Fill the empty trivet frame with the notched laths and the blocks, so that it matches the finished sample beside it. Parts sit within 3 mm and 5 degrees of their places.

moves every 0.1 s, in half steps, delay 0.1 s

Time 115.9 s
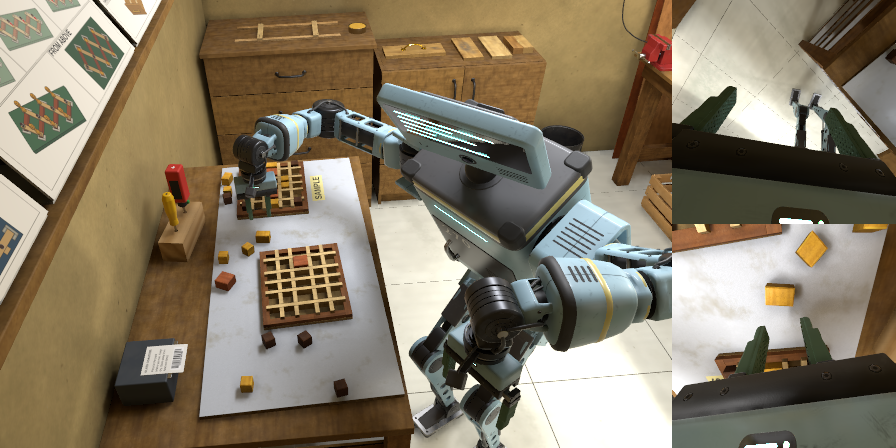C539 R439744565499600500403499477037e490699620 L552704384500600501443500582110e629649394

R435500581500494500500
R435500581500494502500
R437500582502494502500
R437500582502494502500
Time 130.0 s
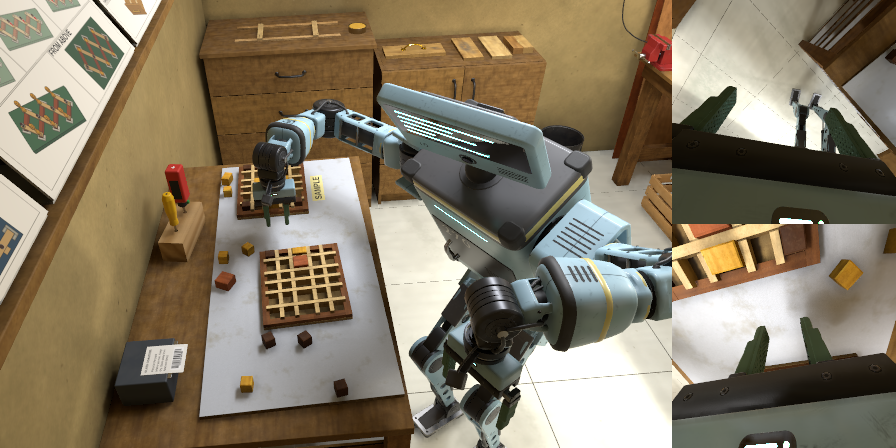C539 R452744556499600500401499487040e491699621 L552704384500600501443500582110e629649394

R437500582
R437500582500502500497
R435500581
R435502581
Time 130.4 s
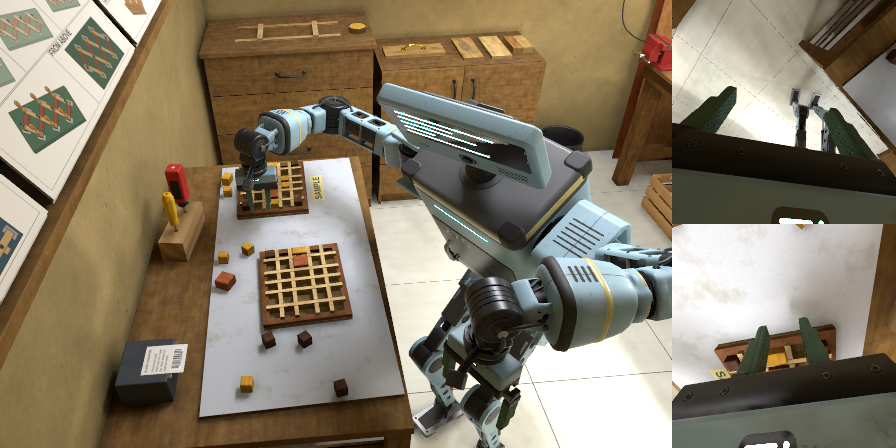C539 R439744574500600500401500488037e495698625 L552704384500600501443500582110e629649394

R437500582
R438500580
R436500579502502502500
R436502579
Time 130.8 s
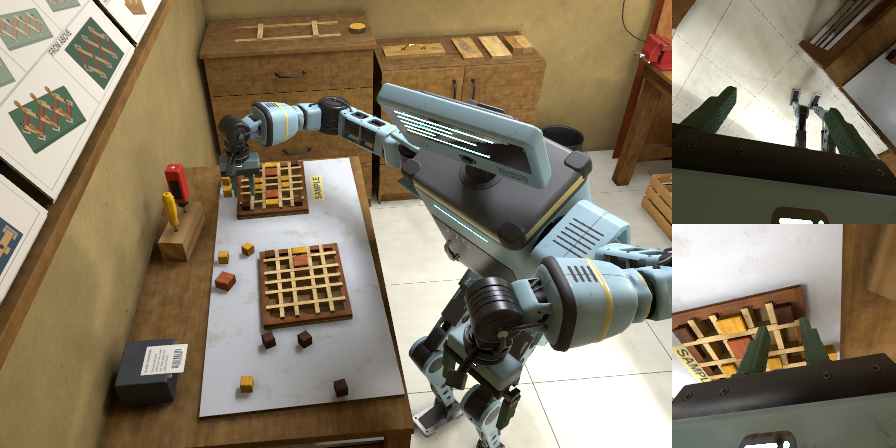C539 R425744592500600500401500488037e493699624 L552704384500600501443500582110e629649394

R438506576e470498471
R441510572e467496465
R456514554502502502500
R473520530
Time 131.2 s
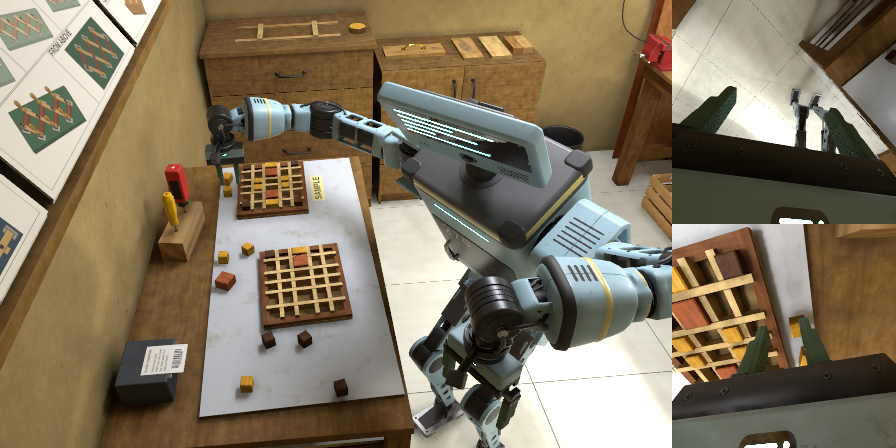C539 R412745609500600500401500489037e487699617 L552704384500600500443500582110e629648394

R488514512
hold
R500500500500500500500
hold
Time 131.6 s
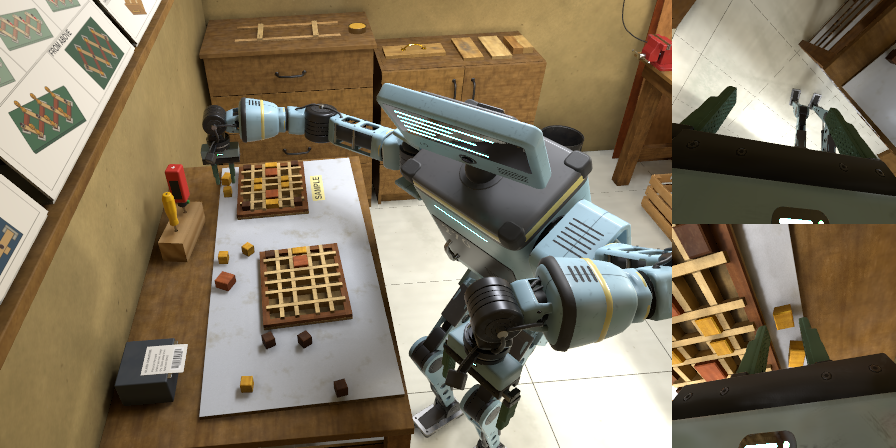C539 R408748613499600501401499490037e485699614 L552704384500600501443500582110e629649394

R498500500
hold
hold
R500506500
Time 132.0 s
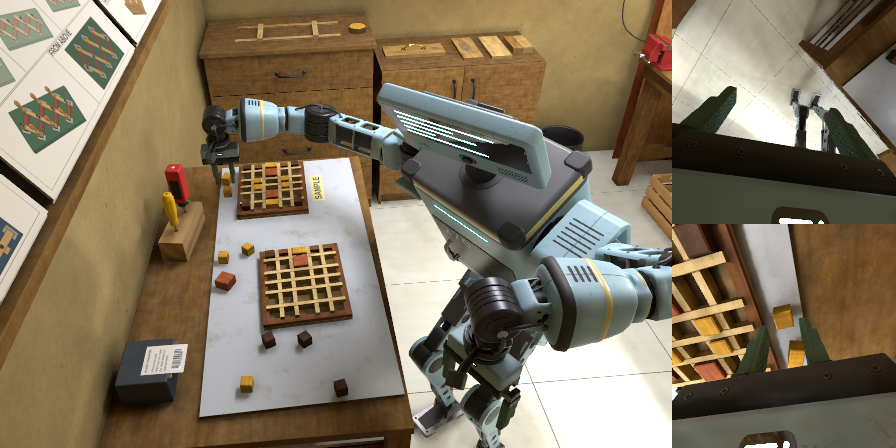C539 R408748613500600500401500490037e485699614 L552704384500600501443500582110e629649394

R500516500
R500526500
R500534500
R500528502
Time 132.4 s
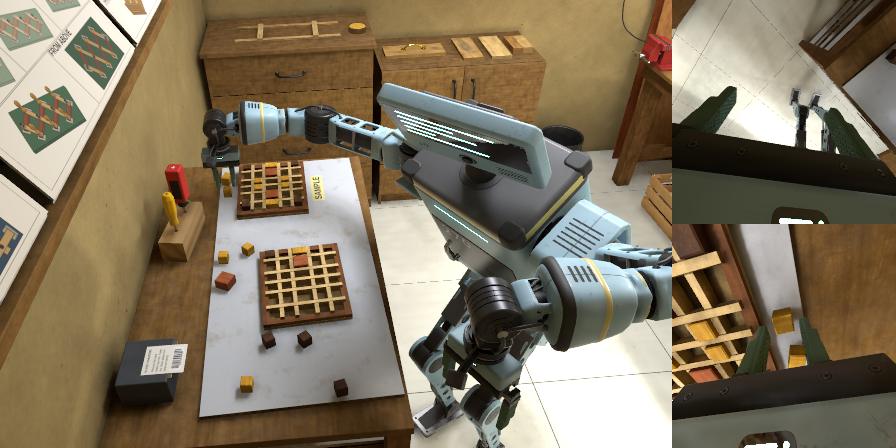C539 R408752613500600500401500490037e485700614 L552704384500600501443500582110e629649394

R500516502
hold
hold
R500500500500500500480
hold
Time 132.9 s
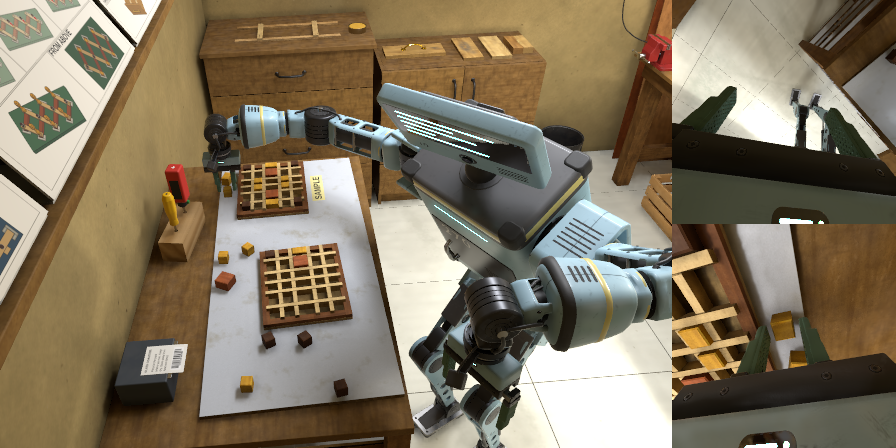C539 R408755613500600500401500490037e485701614 L552704384500600501443500582110e629649394

hold
hold
hold
hold
R500484500500500500490
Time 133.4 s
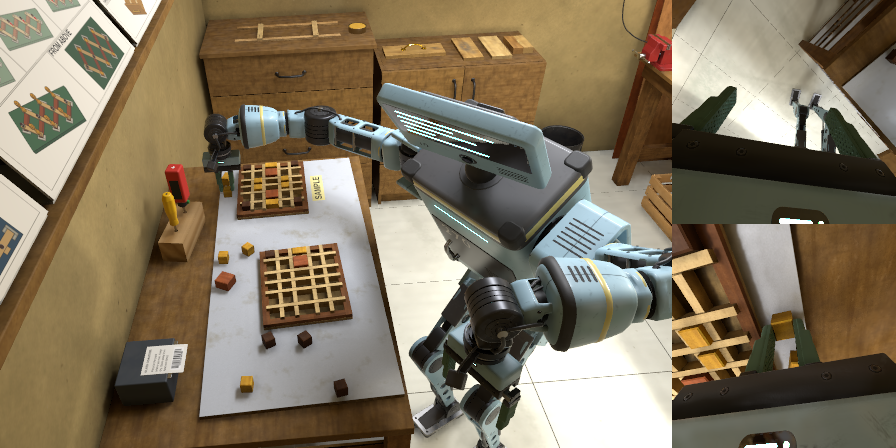C539 R408755613500600500401500490024e485701614 L552704384500600501443500582110e629649394

R501464496
R506440487
R514428474
R529444444
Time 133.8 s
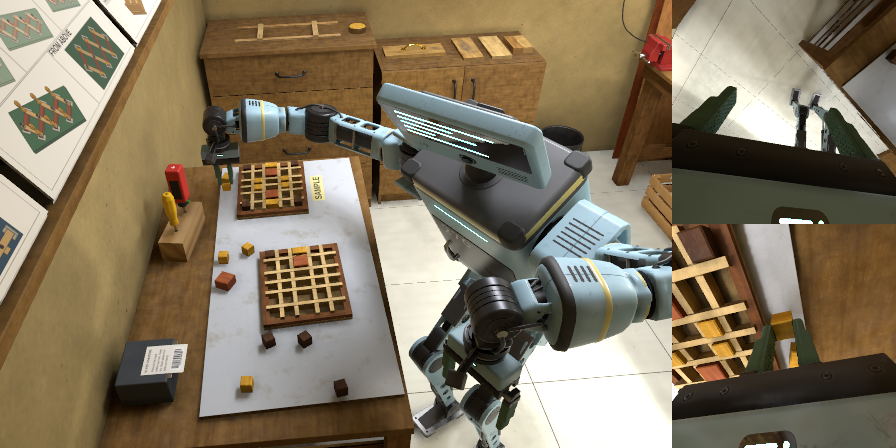C539 R409748612500600500401500490024e485700614 L552704384500600501443500582110e629649394

R545472416
R553492403
R553500401498498498500
R553502399
